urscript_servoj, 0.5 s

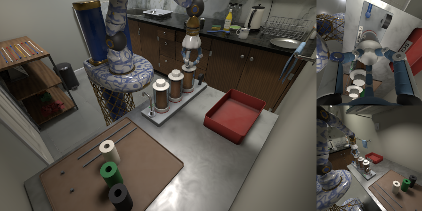R joints -17 15 13 112 -4 53 44, 411 193 198, 0 0 -100, 98 -20 0, 34, tips 0 -24 145, 21 11 145, -24 13 146. Torso joints 578. Base. Camera 818 -453 582, -53 52 -67, 73 69 -4
servoj([-0.2965, 0.2589, 0.2347, 1.9623, -0.0709, 0.9264, 0.7720])
rq_move(195)
set_thumb([0.000, -0.024, 0.145])
set_index([0.021, 0.011, 0.145])
set_middle([-0.024, 0.013, 0.146])
set_torso([0.578])
set_base([0.000, 0.000, 0.0000])

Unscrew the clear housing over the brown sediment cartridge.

servoj([-0.1589, 0.2633, 0.3911, 1.9669, -0.1220, 0.9324, -0.2323])
rq_move(221)
set_thumb([0.000, 0.002, 0.131])
set_index([-0.010, -0.006, 0.123])
set_middle([0.012, -0.007, 0.121])
set_base([0.000, 0.000, 0.0003])
